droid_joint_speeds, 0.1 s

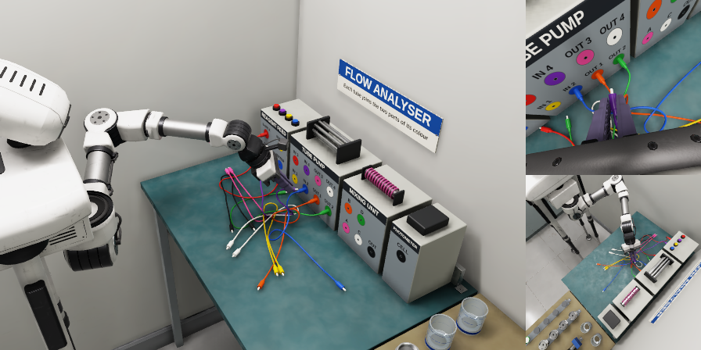R joints -72 106 84 113 86 53 -21, 796 44 134, 57 -27 -78, -43 -90 0, 10. Torso joints 572. Base. Camera 150 -954 1028, 40 71 -58, 87 -49 0

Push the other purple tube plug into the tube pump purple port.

[0.01, 0.08, 0.00, -0.01, 0.58, 0.38, -1.22, 1.00, 0.005, 0.000, 0.000, 0.00]
